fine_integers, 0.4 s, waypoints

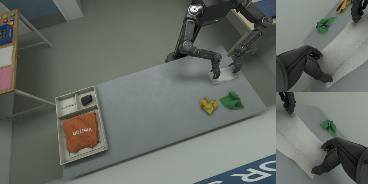R 557 -74 38, 2 0 -100, 99 13 2, 66, tips 13 0 104, 18 79 106, 3 78 105, -11 79 102, -23 79 90. L 556 116 38, 2 0 -100, -100 7 -2, 67, tips 12 1 105, 18 -79 105, 3 -79 105, -10 -79 102, -23 -79 90. Base. Camera 945 -894 1187, -35 3 -93, 28 96 -7
55729,-7431,3754,20623,23519,240,6574,1251,10,10442,1778,7862,10554,307,7826,10544,-1068,7918,10214,-2270,7858,9036,55613,11585,3828,-21273,22917,-220,6660,1249,61,10481,1761,-7868,10545,349,-7850,10505,-1036,-7920,10213,-2295,-7943,8996,0,0,0

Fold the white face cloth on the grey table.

55612,-7434,2878,20624,23524,242,6545,1269,36,10439,1773,7882,10551,312,7846,10545,-1063,7938,10213,-2287,8011,9021,55495,11579,2949,-21254,22941,-207,6634,1257,50,10484,1756,-7888,10542,356,-7826,10502,-1032,-7940,10211,-2290,-7961,8989,-3,2,0
